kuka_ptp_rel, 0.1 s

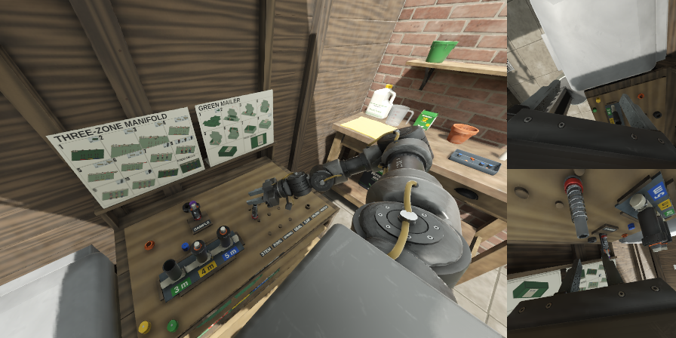R joints 75 82 -118 120 6 -2 -114, 473 -353 151, 65 57 -50, -66 75 0, 37. L joints 141 46 -132 121 -72 27 -151, 440 354 346, 0 0 -100, 80 -60 0, 110. Torso joints 815. Base. Camera 115 -56 691, 58 -51 -64, -66 -75 0

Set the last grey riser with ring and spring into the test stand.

R: PTP_REL {A1 1.42, A2 0.08, A3 0.64, A4 1.15, A5 -3.81, A6 -2.76, A7 1.83}
R: GRIP(34.2)
